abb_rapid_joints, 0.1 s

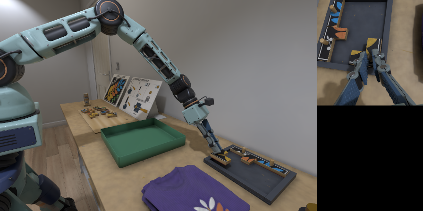R joints 8 58 -16 82 139 -26 92, 628 -335 72, 18 -56 -81, -95 -32 1, 11. Torso joints 397. Base. Camera 137 -635 385, 57 78 -27, 81 -59 0
MoveAbsJ [7.6,58.1,-15.9,82.2,139.0,-26.2,92.4], vmax, fine, tool0;
g_MoveTo 10.6;
Set_torso [396.6];
Set_base [0.0,0.0,0.0];

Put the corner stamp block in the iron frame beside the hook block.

MoveAbsJ [7.9,58.7,-15.8,81.7,139.0,-25.7,92.7], vmax, fine, tool0;
g_MoveTo 0.0;
Set_base [0.0,-0.1,0.0];
